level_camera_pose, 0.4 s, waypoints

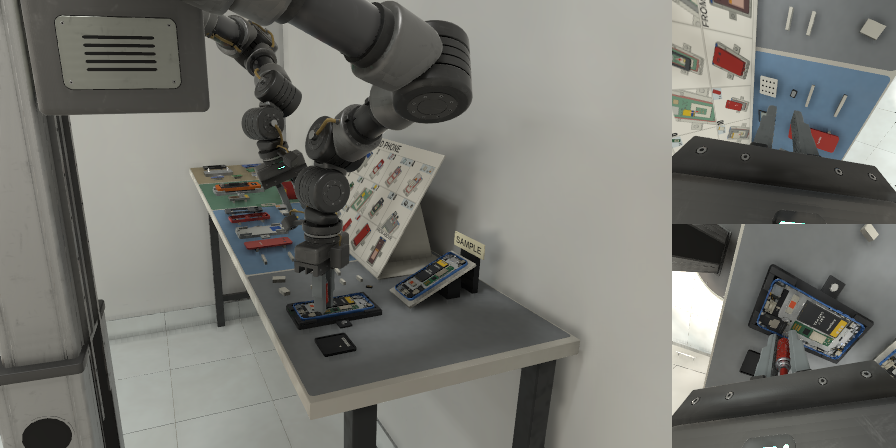R -23 392 815, 0 100 0, 50 0 87, 15. L -95 298 1141, 32 94 15, -90 35 -26, 22. Base. Camera 430, 0 29 96, 100 0 0
R494598454500600500550500587015 L476574535532594515410535474022 B500500500

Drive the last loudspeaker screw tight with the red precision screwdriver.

R494597454500600500506500600000 B500500501
